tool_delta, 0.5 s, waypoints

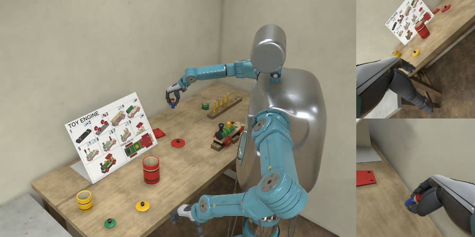R -38 976 1734, -1 100 1, -89 -1 46, 15, tips 15 31 124, 21 63 125, 4 60 125. L 28 984 835, 0 100 0, 76 1 -65, 96, tips 15 12 123, 21 -106 124, 4 -106 125. Base. Camera 1092, 0 53 85, 100 1 0

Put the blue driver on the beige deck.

R484343454501501467485t501507498i500494498m500499500 L500500500 B500500500
